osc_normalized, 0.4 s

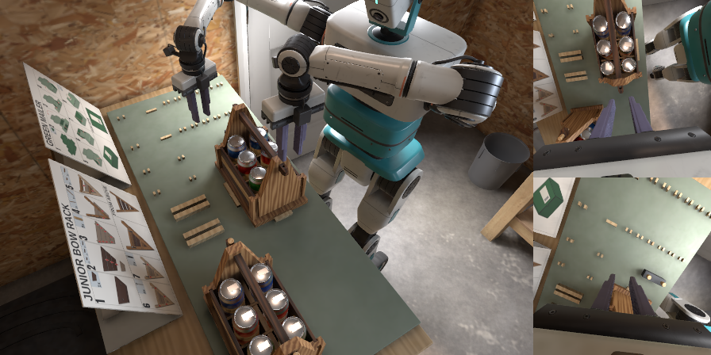R 425 -362 172, 1 0 -100, -100 -9 -1, 33. L 426 19 306, 0 1 -100, -97 23 0, 32. Base. Camera 883 425 967, -43 -46 -78, -73 68 0

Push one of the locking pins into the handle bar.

[-0.463, -0.014, -0.261, 0.007, -0.003, -0.061, 0.53, 0.060, 0.537, -0.084, 0.000, 0.000, 0.000, 0.50, 0.000, 0.000, 0.000]
